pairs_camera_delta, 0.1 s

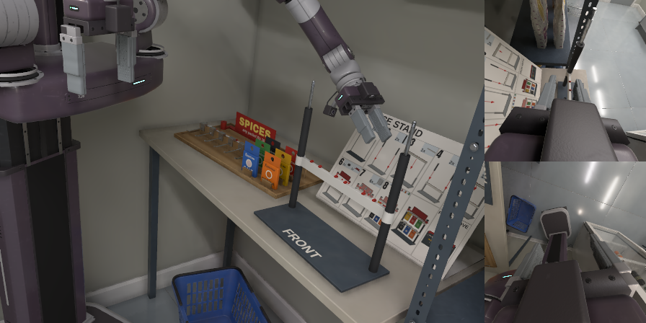R -219 -129 680, -9 91 41, -47 33 -82, 94. L 298 -58 958, 29 86 -43, -90 9 -43, 36. Base. Camera 601, 10 -91 -41

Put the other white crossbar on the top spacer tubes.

R: position x=+0 y=+0 z=+0 | L: position x=-6 y=-22 z=+51 rotation rx=+2.3 ry=+0.8 rz=+2.4 | base forward=+0 left=+0 turn_left=+0.0
